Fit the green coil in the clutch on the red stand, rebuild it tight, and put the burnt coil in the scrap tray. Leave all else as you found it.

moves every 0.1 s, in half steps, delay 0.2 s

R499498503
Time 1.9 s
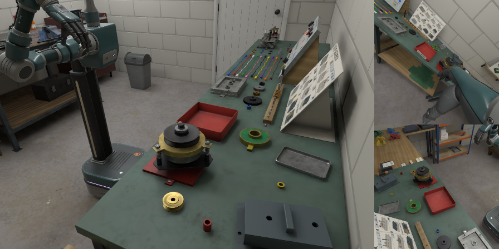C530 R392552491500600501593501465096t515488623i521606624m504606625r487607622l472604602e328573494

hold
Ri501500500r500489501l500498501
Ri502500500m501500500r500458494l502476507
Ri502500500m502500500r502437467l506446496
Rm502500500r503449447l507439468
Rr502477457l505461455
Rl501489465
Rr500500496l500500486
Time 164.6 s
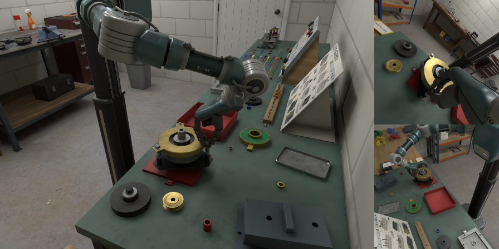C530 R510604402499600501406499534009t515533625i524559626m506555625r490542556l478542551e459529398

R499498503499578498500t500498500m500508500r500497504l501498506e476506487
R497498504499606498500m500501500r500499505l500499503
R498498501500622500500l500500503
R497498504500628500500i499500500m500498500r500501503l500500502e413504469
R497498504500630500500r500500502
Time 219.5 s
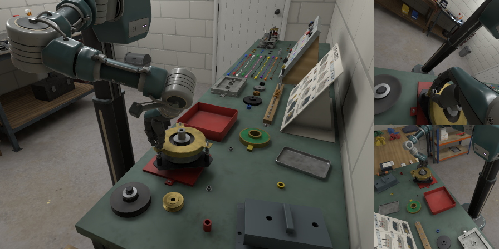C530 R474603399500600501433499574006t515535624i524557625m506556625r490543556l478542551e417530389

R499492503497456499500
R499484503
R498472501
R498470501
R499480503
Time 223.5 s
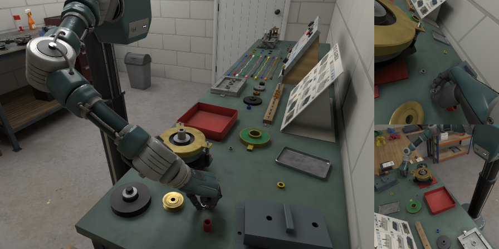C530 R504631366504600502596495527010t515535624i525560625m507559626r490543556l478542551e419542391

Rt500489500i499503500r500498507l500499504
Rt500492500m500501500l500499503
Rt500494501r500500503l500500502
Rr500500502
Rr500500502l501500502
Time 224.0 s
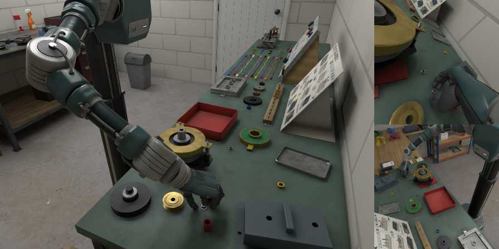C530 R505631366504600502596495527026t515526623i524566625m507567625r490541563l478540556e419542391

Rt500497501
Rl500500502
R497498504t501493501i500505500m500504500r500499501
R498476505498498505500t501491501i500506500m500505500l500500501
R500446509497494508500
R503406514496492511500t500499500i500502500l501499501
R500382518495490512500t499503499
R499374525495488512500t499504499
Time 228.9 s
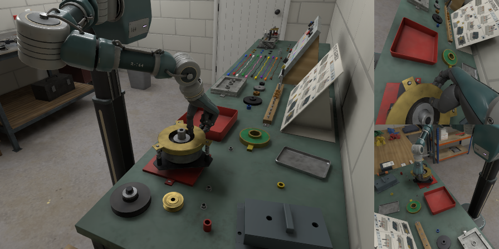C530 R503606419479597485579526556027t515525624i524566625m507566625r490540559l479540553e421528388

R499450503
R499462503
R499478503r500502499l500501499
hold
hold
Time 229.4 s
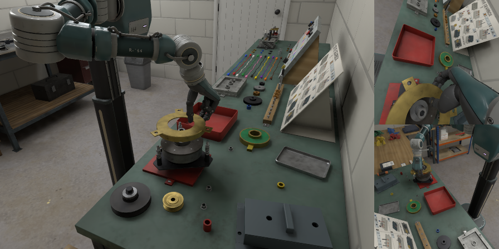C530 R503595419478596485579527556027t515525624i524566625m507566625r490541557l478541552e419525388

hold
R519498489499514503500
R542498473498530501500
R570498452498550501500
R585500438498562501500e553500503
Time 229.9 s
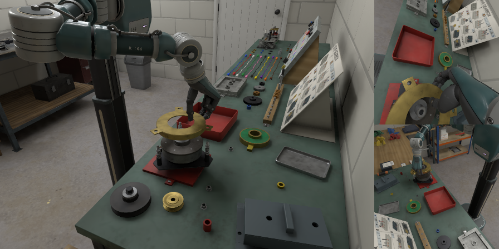C530 R503594418477596485580528553027t515525624i524566625m507566625r490543556l478542551e420524388

R595500431498568501500e568498507
R594500429498570501500e574498510
R593502430498572501500
R591508431496572502500
R585524436496572500500
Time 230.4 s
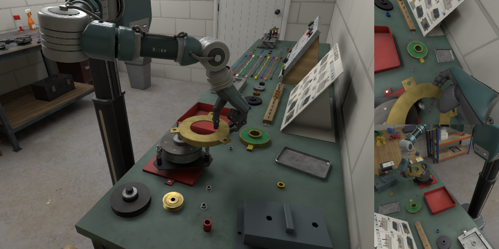C530 R524595403472596499596528507027t515525624i524566625m507566625r490543556l478542551e435525389

R576542445497572499500
R557566457498570501500
R539584470498566501500e565536537
R519602484496562502500e554546538
R505606493497558499500t504532488i498485496e544552536
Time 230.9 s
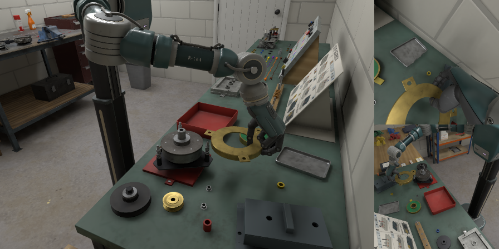C530 R544603389476596515582528450027t515525624i524566625m507566625r490543556l478542551e454530396

R498594501498546501500e535550536
R496570502498534501500e528538531
R495542504497518499500
R495522504496506497500
R496506506496500497500
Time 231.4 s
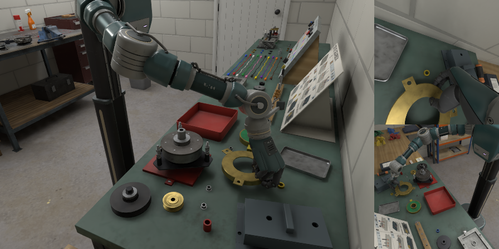C530 R547627386484596522553527419027t515525624i524567625m507566625r490543556l478542551e464541404

hold
R497502504
hold
hold
R497504504t501517495i499493498m499493497
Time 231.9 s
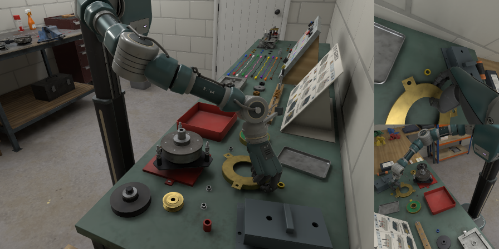C530 R547630386487597520551524417026t515525624i523566625m507566625r490543556l478542551e464542404

Rt500501500i500500501m500499500
R497502504503500501500t500499500i500501500m500501500
Rt501499500i500503500m500502500
Rt501500500i500504500m500503500
Rt500499499i500505500m500503500
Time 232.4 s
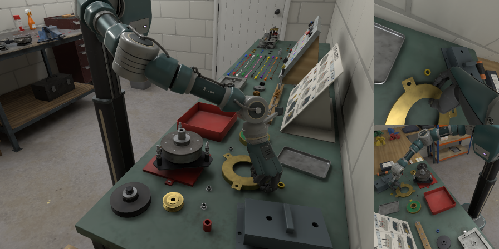C530 R547630386487597520551524417030t515522625i523566625m507567625r490543556l478542551e464542404

Rt500498499i500507501m500505500
R497502504i501507501
Ri501508501m501505500
Rm501504501
Ri501508501
Ri501508501
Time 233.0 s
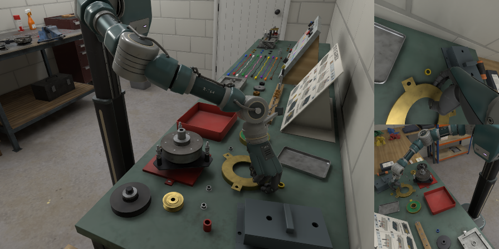C530 R547630387487597521551525418036t515519623i523569624m507572624r490543556l478542551e464542405

Ri501508502
R496500502t500495500i501514501m500508501r500499502l500499501
R491482504496496497500t500491501i501521501m499515501r500499504l501498505
R482458509494492496500t500487501i501529499m499522500l500499503
R469426515491484495500t500488501i500521498m499515500r500499506l501498505
R458400523490476494500i499503500m500505500l500499504e434440452
R447390528492470493500i499493501m500498500r500499505l501499504
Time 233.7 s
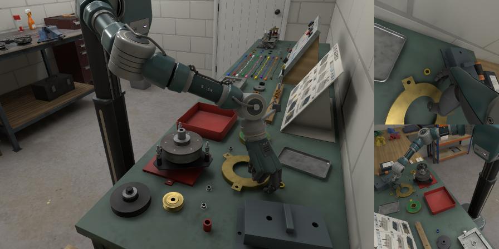C530 R546627387487598518553522418063t515511624i524590626m507587626r490542560l478540554e461540402

R442394531495466494500i500492501r500500502
R435406532495466494500r500500502
R430420534495466494500l500500501
R417442540495466494500
R406462544495464494500
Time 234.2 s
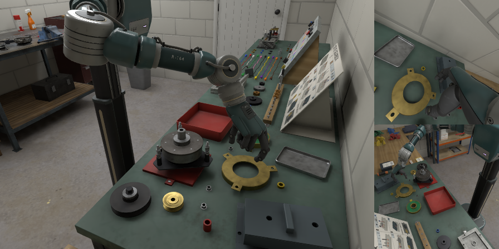C530 R534602392490599508573513433073t515503625i524591625m506591625r490541565l479539559e441527391

R397480548496464491500e384486495
R391492551496464491500e381484503
R390500552498466492500e379490512
R393504550498468492500
R414504542500472496500
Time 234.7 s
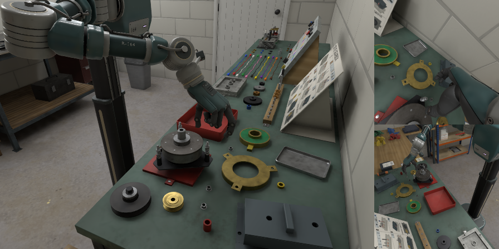C530 R510593402496600501590504457073t515503625i524591625m506591625r490541566l478539560e413522388

R439504530499478498500
R470502517
R490502507
hold
hold
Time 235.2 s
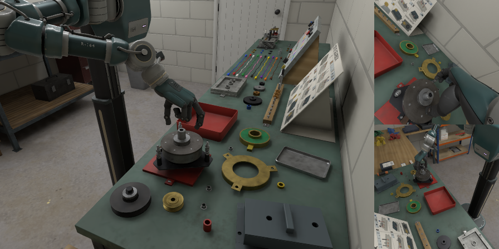C530 R492594411500600500597500477073t515503625i524591625m506591625r490541566l478539560e392521392

hold
R497526504
R497552504
R497560504
R499546503
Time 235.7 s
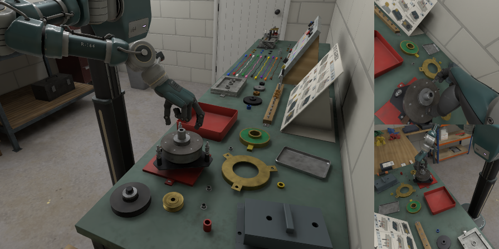C530 R492595411500600500597500477073t515503625i524591625m506591625r490541566l478539560e393521392

R499532503
R499522503500500500500
R500512504
hold
hold
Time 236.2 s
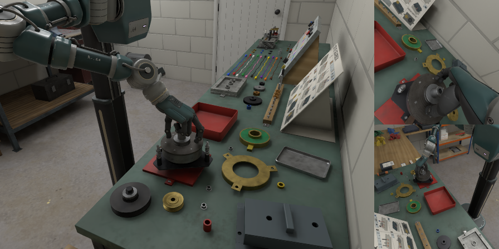C530 R491607411500600500597500477073t515503625i524591625m506591625r490541566l478539560e397523391

Rt500501500i500497500m500497500
Rt500503500i500495500m500495500
Ri500495500m500495500
Rt500503500i500495500m500495500
Rt500503500i500495500m500495500
Rt500503500i500495500m500495500
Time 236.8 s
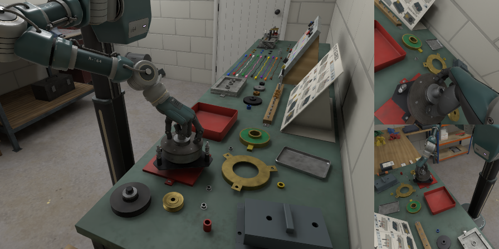C530 R492607411500600500597500477066t515505625i524586625m506586625r490541566l478539560e397523391

Rt500503500i500495500m500495500
Rt500504500i500495500m500495500
Ri500495500m500495500
Rt500504500i500495500m500495500
Rt500504500i500495500m500495500
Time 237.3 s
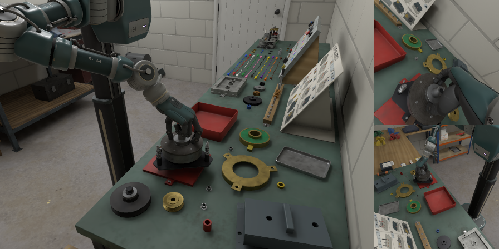C530 R492607411500600500597500477055t515509625i524579625m506579625r490541566l478539560e397523391

Rt500504500i500495500m500495500
Rt500499500i500495500m500500499
Rt501514498i499494499m500493498r500500499l500500499
Rt502530494i498488497m500486496r500500497l501500497
Rt504542488i498482495m499481494
Rt504540488i498482495m499481493r500500497l501501497
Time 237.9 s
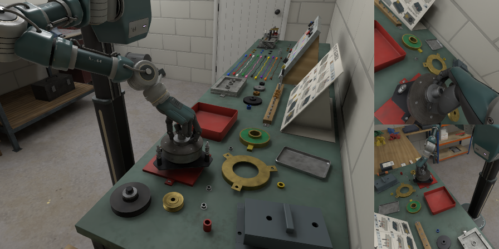C530 R492607411500600500597500477045t515513624i524572625m506574625r490541566l478539559e397523391

R499494503t504541487i498480494m499478492r500500497l501500497
R499488503l500500498
R501474502i497479494r500500497l500500498
R499460503
R500446504r500501497l500501498
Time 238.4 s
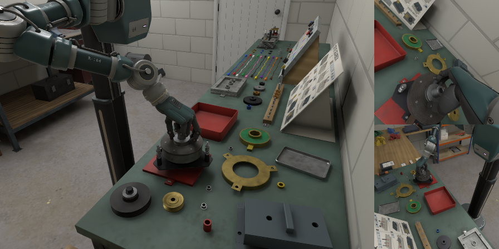C530 R491607411499600500597501477043t515515624i525572625m505574625r490540561l479539555e397523391

R499436503
R499440503
R499454503r499501498l500501498
R500474504
hold
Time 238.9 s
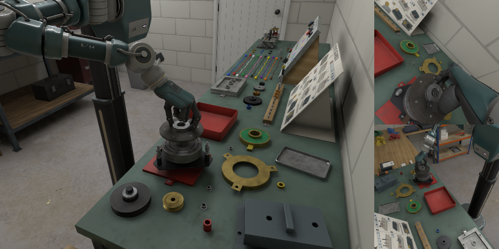C530 R491594411500600500597500477043t515515624i525572625m505574625r490541558l479540552e392521393

hold
hold
hold
R521496498
R549496491
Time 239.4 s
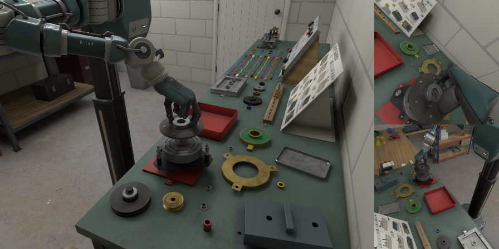C530 R492592411500600500597500477043t515515624i525572625m505574625r490542556l478541551e391521393

R582496482
R604498476498500501500e599504478
R615498475e610502484
R616498477e614500491
R608508479
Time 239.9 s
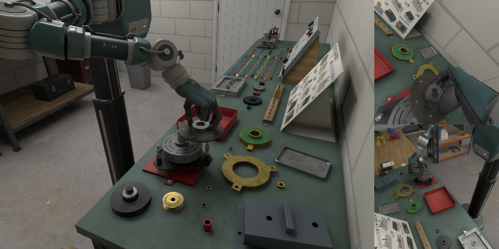C530 R509593406499600500597501477043t515515624i525572625m505574625r490542556l478541551e406522389

R599522478497500499500
R582546482
R567568487
R545592491
R529600495e551546517
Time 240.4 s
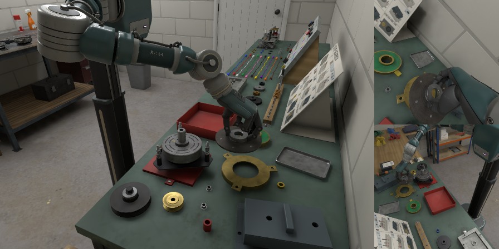C530 R534600401498600499597502477043t515515624i525572625m505574625r490542556l478541551e431524389

R511592499e539542516
R503568501
R497540504
R497520504t502541487m501479492r500501499
R497510504
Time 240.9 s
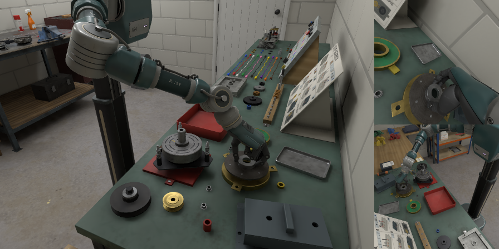C530 R540622399499600499597501477043t515515624i525572625m505574625r490542556l478541551e443534393

R499508503
R499504503
hold
hold
R495500504t502532492i497484496m499484495
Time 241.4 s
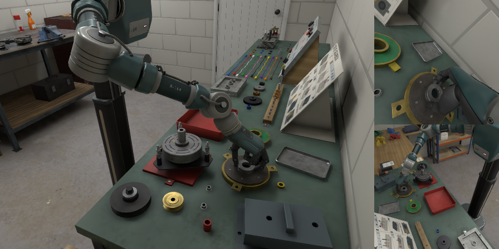C530 R540625399499600499597501477043t514515624i525571625m507574625r490543556l478541551e444537394

Rt501511499i499495499m500494499
Rt500499500i500501500m500501500
Rt500499500i500501500m500501500
Rt500499500i500502500m500502500
Rt500499500i500502500m500502500
Rt500496500i500506500m500505500r500499501l500499501
R499498503t501494500i500511500m500510500r500499502l501498503
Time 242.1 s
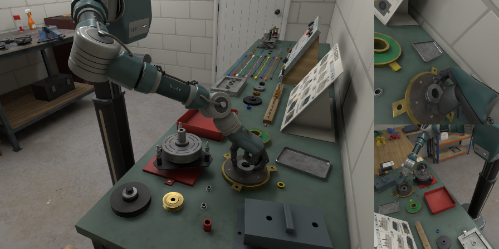C530 R540625399499600499597501477049t514512625i525574625m507577626r490543556l478541551e444537393

Rt501491500i499514500m499513500r500500505l501498505
R499498503r500499504
Rt500497500m499504500r500499507
Rl500501503
Rr500499504l500500504
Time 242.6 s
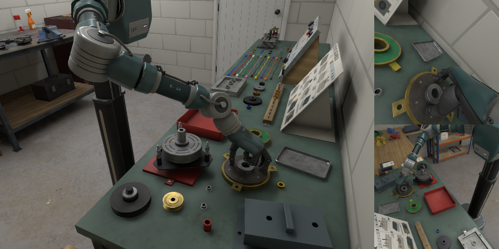C530 R540625399499600499597501477072t515503625i524589626m506590626r490541561l479539555e444537394

Rr500500502l500500503
R499496503
R499494503
R499492503
R497492504
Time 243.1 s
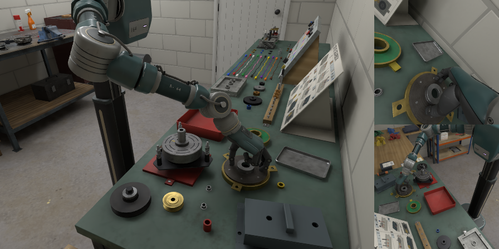C530 R540625399499600499597501477072t515503625i524590626m506590626r490540566l478539559e444537394

R499488503
R499480503
R499474503
R497480504
hold
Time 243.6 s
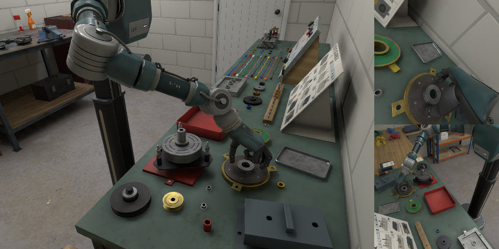C530 R540622399499600499597501477072t515503625i524590626m506590626r490540566l478539559e443536393

hold
hold
R495476504500492500500
R489450505500482500500
R478418506500466500500
R464402509500452500500e454442483
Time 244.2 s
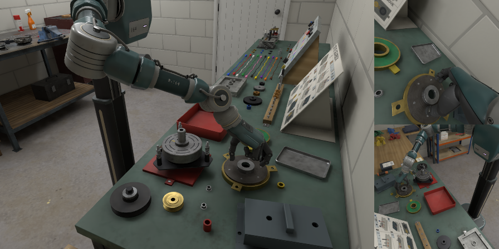C530 R540619399499600499598501479072t515503625i524590626m506590626r490540566l478539559e442534392

R450400511500440500500
R436416516500434500500
R419442522502428499500
R403464525503428501500
R389484528503428501500
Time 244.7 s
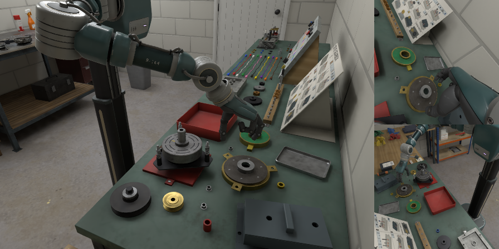C530 R530598401499600498598501520072t515503625i524590626m506590626r490540566l478539559e429523389

R383494529503428501500
R381500529503428501500
R386502527501430502500
R407504523501442502500
R433504517501456502500
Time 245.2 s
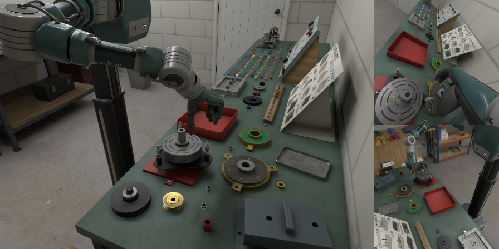C530 R504593407500600500569500573072t515503625i524590626m506590626r490540566l478539559e411523389

R463504511501476502500
R485502505501490502500
hold
hold
hold
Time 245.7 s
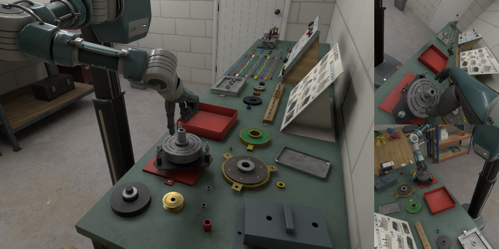C530 R489594410500600500542500591072t515503625i524590626m506590626r490540566l478539559e404523389

Rt500499500i500503500
Rt500490499i500513497m500507498r500499505l501499501
Rt498476494i498525491m499517495r498509529l501498514
Rt498468487i498533484m499528490r496544547l497520540
Rt500472485i497524487m498528488r494581535l492562539
Rt501483487i499515490m499523487r498579509l489584509
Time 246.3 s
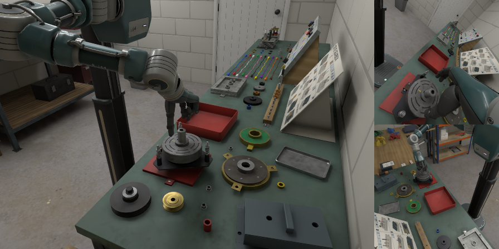C530 R489594410499600500542500591093t514493624i523603622m506597624r490540575l479538563e405523389

Rt502493492r502548491l491564485
Rr503518491l498530480
Ri500501499r502506496l501507493
R499520503t500501501i500499501r501501500
R499556503t500504503i500497502m500499501r500499501e514508497
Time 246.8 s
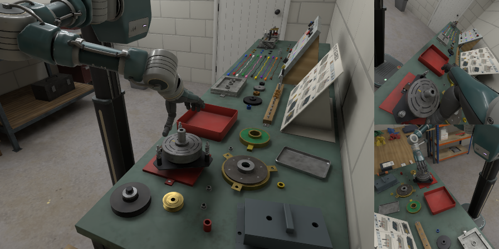C530 R489594410499600500542500591096t515464606i521629607m504630608r487628606l468622587e405523389

R499586503t500501501i500499500m499500500e525514497
R499592503t500503502i500499501m500499501
R498576505t500499500i500501500m499500500
R497552504t500502501i500499501m500499500
R499528503t500505504i500496502m500498501
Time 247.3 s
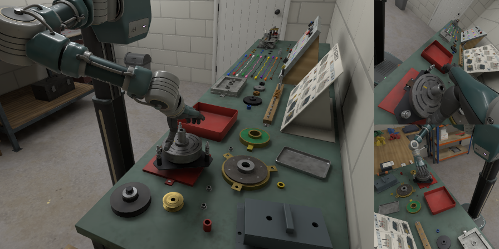C530 R489608410499600501542500591096t515466608i521628608m504629609r488629606l469623586e409526389

Rt500499499i500500501m500499501
R499502503t500498499i500501500
Ri500502499
Rt500503503i500494504m500496504r500495504l501497503
Rt500504504
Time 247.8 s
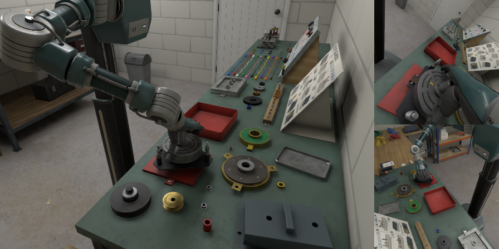C530 R489616410499600500542500591096t515467609i521627610m504628610r488629606l469623586e411528389

Rt500504504i500495504m500495504r500495504l501498503
Rt500503502i500496503m500495504r500496504l501499502
Rt500502501i500501499m500495504r500496504l501498502
Rt500502501m500495504r500495504l501496504
Rm500495504r500494504l501495505
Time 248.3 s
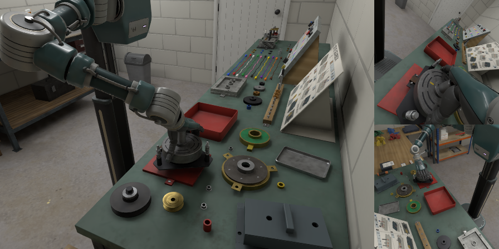C530 R489616410499600500542500591096t515471613i521622614m504622615r488623611l470621589e411528389

Rt500502502m500500499r500494504l500494505
Rt500503502i500501500m500500499r500494504
Rt500504503r500499500l500495504
Rt500504503i500501500l500495504
Rt500504502r500500499
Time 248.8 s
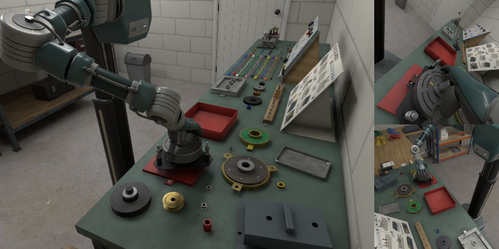C530 R489616410499600500542500591096t515475616i521624612m504620617r488616617l472611597e411528389

Rl500495504
Rt500503501l500494504
Rl500498501
Rt500502501l500501500
Rt500500499i500497502l500508494
Rt500503501i500495503m500497501
Rt500507502i500494503m500496501r500498501
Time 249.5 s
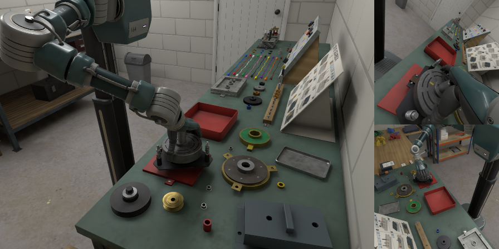C530 R489616410499600500542500591096t515480619i521624612m504621617r487617615l471606601e411528389

hold
Rt500506502i500496502
Rm500496502
Rr500498501
hold
Ri499496502
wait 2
Rt500514504i500492504m501493502r501497501
Rt500527506i500486506m501490503r501495502
Rt500530506i499485506m501489503
Rt500530505i499485506r500495502l500502499
Rm500489503r500494502
hold
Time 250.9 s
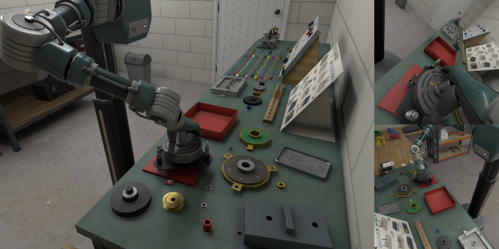C530 R489616410499600500542500591096t515485620i521619615m504619617r488617616l472610598e411528389

Rm501488503l500499500
R499498503
R499496503
R499490503l500501500
R499482503
R499472503
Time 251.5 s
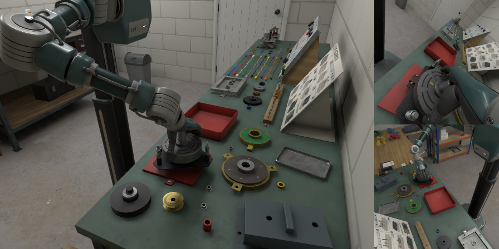C530 R489616410499600501542500591096t516485620i521619615m504619618r487616616l472611597e411528389

R499458503
R499448503
R499440503
R499436503
R499434503
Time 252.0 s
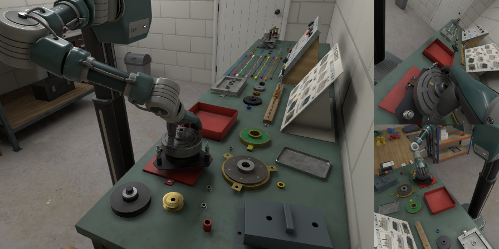C530 R489609410499600500542500591096t516485620i521619615m503619618r487616616l472611597e409527389

R499436503t499528505r502494502
R499444503
R499452503
R500470504
hold
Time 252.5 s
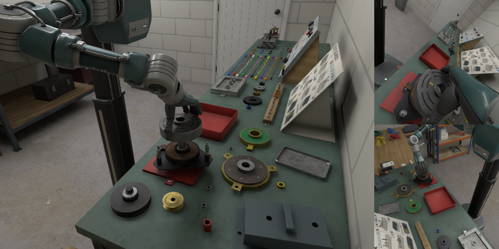C530 R489596410499600500542500591096t516485620i522619616m504619618r488616616l472611597e405523389

hold
hold
hold
R507494523500504500500
R517492548500508500500
R529492577500514500500e521500497
